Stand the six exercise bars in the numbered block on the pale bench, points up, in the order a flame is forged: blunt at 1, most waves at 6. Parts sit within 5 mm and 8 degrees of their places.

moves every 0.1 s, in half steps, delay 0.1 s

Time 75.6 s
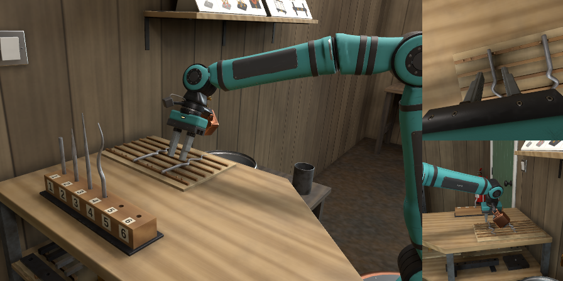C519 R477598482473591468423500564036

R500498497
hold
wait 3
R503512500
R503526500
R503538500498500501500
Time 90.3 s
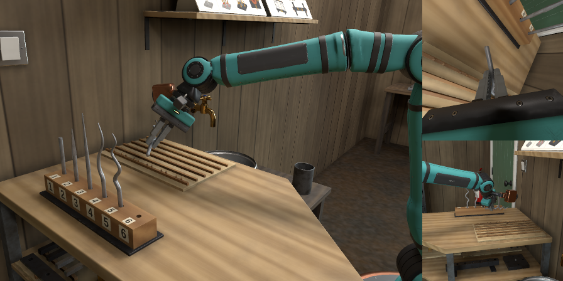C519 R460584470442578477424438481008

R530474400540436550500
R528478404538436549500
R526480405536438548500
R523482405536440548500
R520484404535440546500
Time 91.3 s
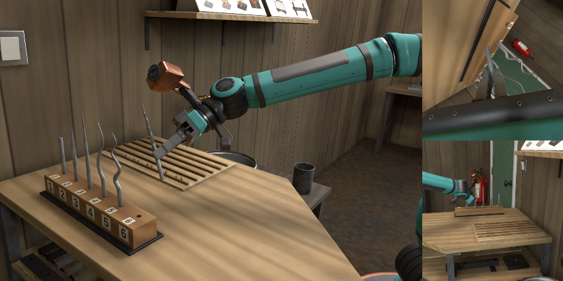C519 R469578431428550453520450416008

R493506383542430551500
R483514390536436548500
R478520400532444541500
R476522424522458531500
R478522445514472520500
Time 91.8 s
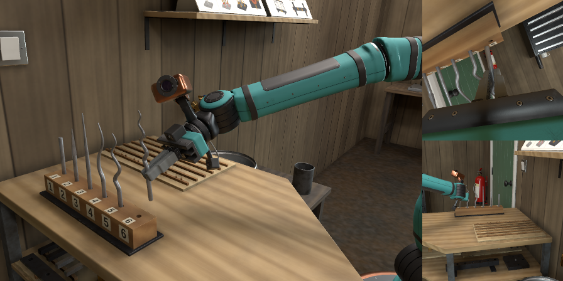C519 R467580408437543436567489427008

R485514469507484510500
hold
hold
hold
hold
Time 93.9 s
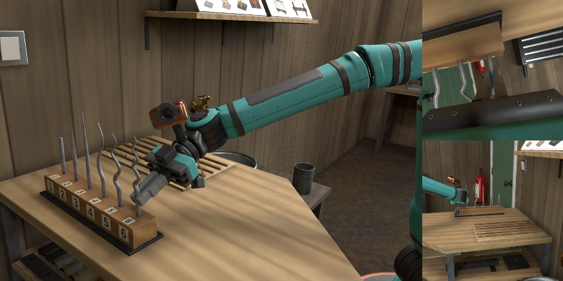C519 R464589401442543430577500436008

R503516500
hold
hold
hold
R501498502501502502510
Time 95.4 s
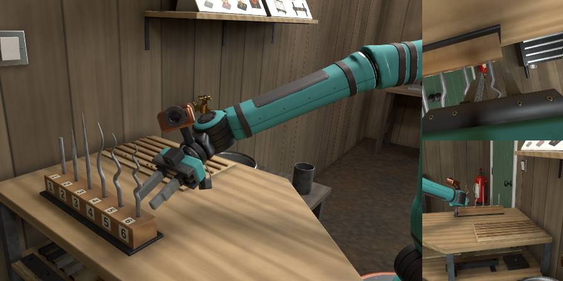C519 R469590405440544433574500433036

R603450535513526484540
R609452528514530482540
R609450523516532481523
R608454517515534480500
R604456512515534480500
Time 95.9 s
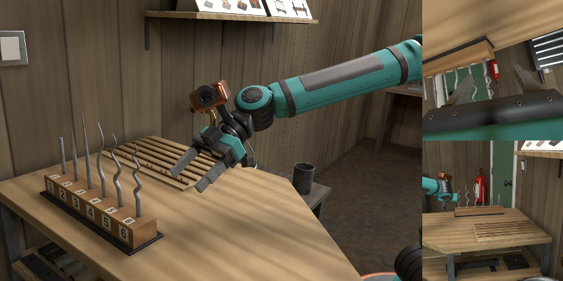C519 R489581411435557449561498421080

R596462510514532482500
R583466507512528486500
R567472504509522489500
R548480502507516490500
R530488501
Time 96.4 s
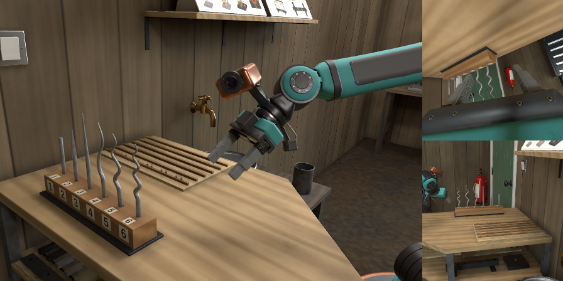C519 R506574412434567468544500410080

hold
hold
hold
hold
hold
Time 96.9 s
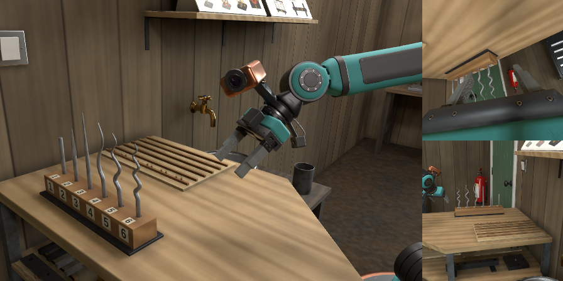C519 R509573412434570471541500409080

hold
hold
hold
hold
hold
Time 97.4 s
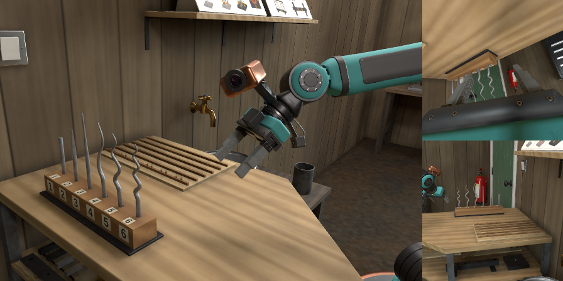C519 R509573412434570470541500409080

done
